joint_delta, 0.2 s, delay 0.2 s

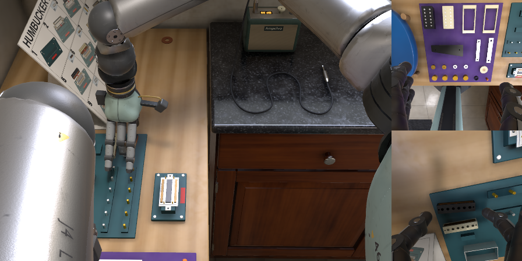R joints 104 60 -125 87 -67 9 29, 526 -456 44, 0 1 -100, 4 100 1, 76, tips 0 -47 145, 23 99 133, 0 46 147, -23 101 130. L joints 130 4 -116 98 -62 37 -86, 485 -28 256, 0 0 -100, 0 -100 0, 126, tips 0 76 145, 23 -74 147, 0 -74 147, -23 -74 147. Torso joints 718. Base. Camera 311 150 769, 7 -66 -75, -100 -10 0

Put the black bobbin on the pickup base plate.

R484494500490514498494501t500500500i500504496m500500500r500501499 L500500500499500500499500 B500500500
